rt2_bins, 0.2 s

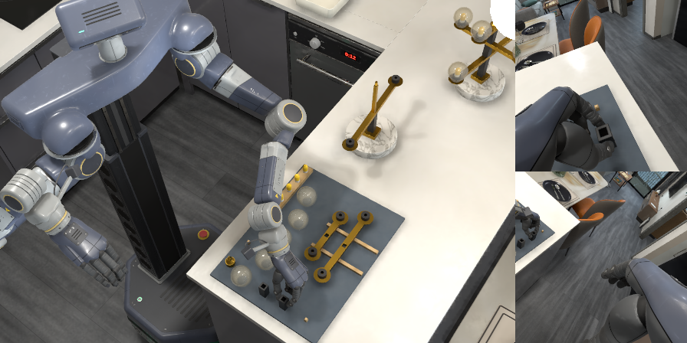R 342 -371 392, 1 0 -100, 99 15 1, 96, tips 15 -12 123, 21 106 124, 4 106 125, -13 107 122, -28 104 102. L 597 -80 44, 2 -37 -93, -100 -6 0, 5, tips 15 -33 124, 16 -62 125, 6 -44 68, -10 -40 59, -21 -40 54. Base. Camera 1111 -613 1614, -43 41 -80, 76 64 -8

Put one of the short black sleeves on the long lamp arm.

0 128 128 128 128 128 128 0 128 128 128 128 128 128 128 128 128 128 128 128 128 128 128 128 128 128 128 128 128 255 128 128 128 128 128 128 128 128 127 128 127 127 128 128 127 128 128 128
